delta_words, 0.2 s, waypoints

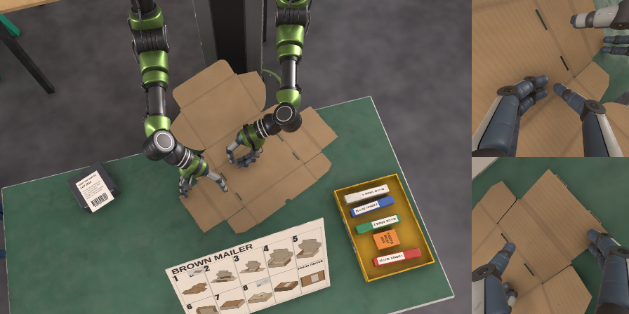R -159 1376 430, 20 92 -34, -98 21 0, 114, tips 0 -65 146, 12 64 147, -12 68 145. L -56 1384 530, -43 82 -37, -90 -43 8, 7, tips 0 13 145, 12 -12 147, -12 -11 146. Base. Camera 2210, -4 93 37, 100 4 0

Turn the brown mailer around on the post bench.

R right 77 down 1 near 73 tipnear 1 tipright 1 close 3t500500500i500500500m500493503 L down 2 tipaway 0 open 1t500500500i500500500m500497501 B500501500
